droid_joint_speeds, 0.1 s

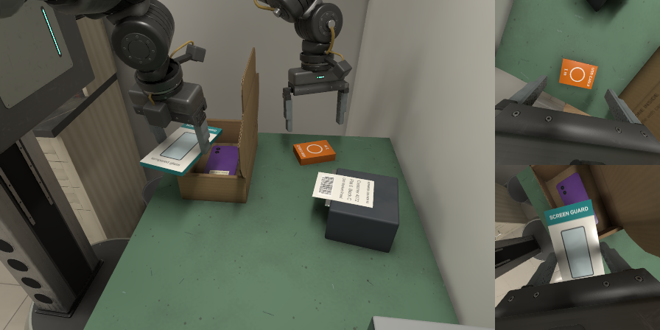R joints 115 24 -104 119 -62 16 -70, 455 -92 143, 2 22 -97, 98 -20 -2, 81. L joints 106 -2 -132 47 -56 42 79, 698 98 86, 6 -15 -99, -94 -35 0, 110. Torso joints 683. Base. Camera 663 -566 474, -15 78 -61, 99 16 -3

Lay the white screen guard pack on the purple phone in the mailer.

[-0.26, -0.57, -0.02, -0.66, 0.15, -0.03, -0.62, 0.35, 0.00, 0.01, 0.00, 0.00, 0.01, 0.00, -0.01, 0.00, 0.000, 0.000, 0.000, 0.00]
